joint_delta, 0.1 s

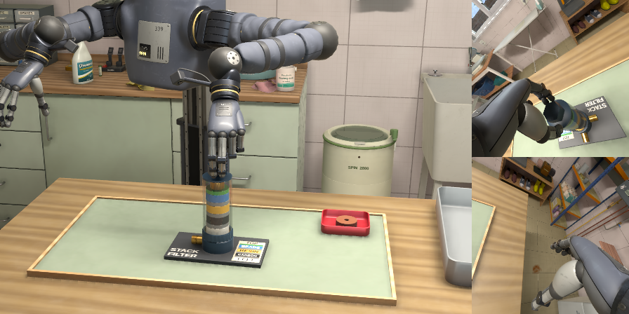R joints 80 15 -72 92 -135 94 -112, 593 8 242, 0 0 -100, 100 0 0, 96, tips 15 -12 123, 21 106 124, 4 106 125, -13 107 122, -28 104 102. L joints 109 83 -111 98 61 -65 58, 527 540 208, 0 0 -100, -81 -59 0, 48, tips 15 -15 124, 23 -78 126, 6 -78 125, -10 -40 66, -21 -39 59. Torso joints 755. Base. Camera 1605 1353 693, -77 -55 -33, -58 81 0

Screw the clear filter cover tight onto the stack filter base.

R502500501499502501499500 L513422466480464338796501t500500500i500500500m500500500r500500500l500500500 T497 B500500500
